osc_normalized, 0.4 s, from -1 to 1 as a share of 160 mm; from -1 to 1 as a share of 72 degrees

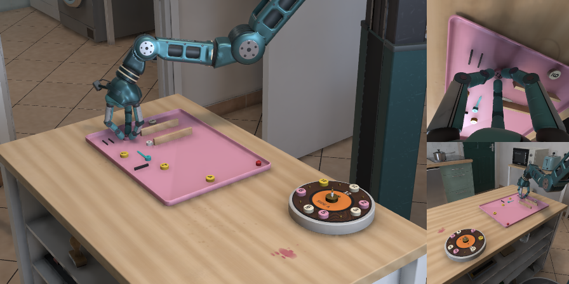R 623 -1 24, 0 0 -100, -96 -29 0, 15, tips 0 -16 152, 14 8 153, -13 8 153. Base. Camera 684 1746 860, -15 -88 -45, -98 18 -2

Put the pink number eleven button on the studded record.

[0.000, 0.108, 0.002, 0.000, 0.000, 0.000, 0.80, 0.000, 0.000, 0.000, 0.000, 0.000, 0.000, 0.000, 0.000, 0.000, 0.000, 0.000, 0.000]
